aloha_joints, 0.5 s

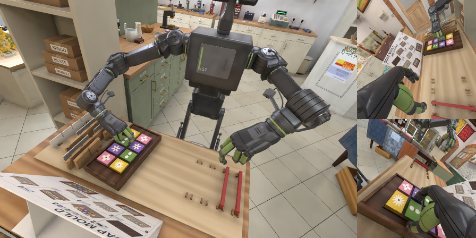R joints 49 56 -54 74 117 -74 -77, 474 -291 62, -4 19 -98, 15 97 18, 60, tips 15 9 125, 24 84 125, 7 85 126, -10 41 62, -22 40 56. L joints 72 36 -48 83 85 -84 -23, 557 155 250, 0 0 -100, -47 88 0, 60, tips 15 -9 125, 24 -84 125, 6 -84 126, -10 -40 66, -21 -39 59. Torso joints 456. Base. Camera 926 52 647, -75 -18 -64, -31 95 10
[1.255, 0.632, -0.831, 1.454, 1.477, -1.469, -0.397, 0.63, 0.015, -0.009, 0.125, 0.024, -0.084, 0.125, 0.006, -0.084, 0.126, -0.010, -0.040, 0.066, -0.021, -0.039, 0.059, 0.852, 0.982, -0.936, 1.299, 2.037, -1.296, -1.352, 0.63, 0.015, 0.009, 0.125, 0.024, 0.084, 0.125, 0.007, 0.085, 0.126, -0.010, 0.041, 0.062, -0.022, 0.040, 0.056, 0.456, 0.000, 0.000, 0.000]

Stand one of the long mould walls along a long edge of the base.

[1.253, 0.633, -0.831, 1.457, 1.476, -1.468, -0.396, 0.63, 0.015, -0.008, 0.125, 0.023, -0.084, 0.125, 0.006, -0.085, 0.125, -0.010, -0.040, 0.066, -0.021, -0.039, 0.059, 0.844, 1.072, -0.932, 1.420, 2.018, -1.177, -1.148, 0.61, 0.015, 0.012, 0.125, 0.024, 0.081, 0.125, 0.007, 0.082, 0.126, -0.010, 0.041, 0.066, -0.021, 0.039, 0.059, 0.457, 0.000, 0.000, 0.000]
